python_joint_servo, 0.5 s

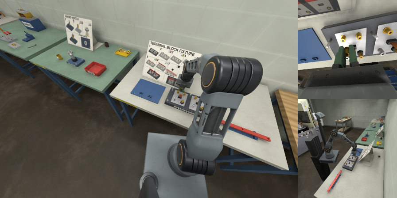R joints 2 24 106 0 49 17, 503 -15 110, 1 0 -100, -34 -94 -1, 12. Torso joints 505. Base. Camera 11 174 671, 55 6 -83, 10 -99 0
arm.servo_j([0.035, 0.426, 1.851, 0.005, 0.860, 0.304])
arm.gripper.move(0.012)
torso.move(0.505)
base.move(0.000, 0.000, 0.000)

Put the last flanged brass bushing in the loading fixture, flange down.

arm.servo_j([0.363, 0.399, 1.904, 0.000, 0.834, -0.021])
arm.gripper.move(0.000)
